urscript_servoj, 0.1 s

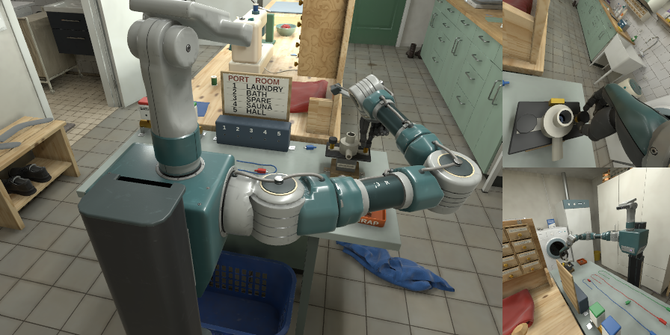R joints 87 66 -78 97 57 -82 63, 595 -371 1007, 0 1 -100, 84 -54 0, 13, tips 14 27 124, 16 66 125, 6 43 70, -10 40 63, -21 39 56. Torso joints 656. Base. Camera -380 -223 1558, 80 18 -58, 22 -98 0
servoj([1.5154, 1.1596, -1.3550, 1.6992, 0.9948, -1.4353, 1.1060])
rq_move(220)
set_thumb([0.014, 0.027, 0.124])
set_index([0.016, 0.066, 0.125])
set_middle([0.006, 0.043, 0.070])
set_ring([-0.010, 0.040, 0.063])
set_little([-0.021, 0.039, 0.056])
set_torso([0.656])
set_base([0.000, 0.000, 0.0000])

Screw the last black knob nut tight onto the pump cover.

servoj([1.5109, 1.2392, -1.3512, 1.6550, 1.2304, -1.1721, 0.5618])
rq_move(222)
set_thumb([0.013, 0.028, 0.124])
set_index([0.016, 0.065, 0.124])
set_ring([-0.010, 0.040, 0.062])
set_little([-0.020, 0.039, 0.055])
set_base([0.000, 0.000, -0.0005])
